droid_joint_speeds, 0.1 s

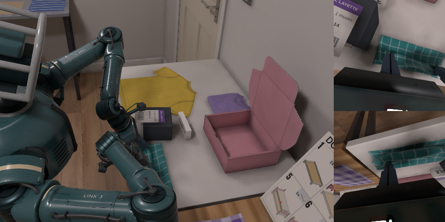R joints 101 27 -105 136 -121 88 -68, 373 -72 49, 54 -1 -84, 0 100 -1, 2. L joints 107 30 -111 137 60 -80 111, 382 86 51, 54 -1 -84, -1 -100 1, 2. Torso joints 252. Base. Camera 249 -710 830, 20 76 -61, 97 -23 3

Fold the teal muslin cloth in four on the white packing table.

[0.03, 0.00, 0.01, 0.00, 0.00, 0.02, -0.01, 1.00, 0.02, 0.00, 0.01, 0.00, -0.01, -0.01, -0.01, 1.00, 0.000, 0.000, 0.000, 0.00]
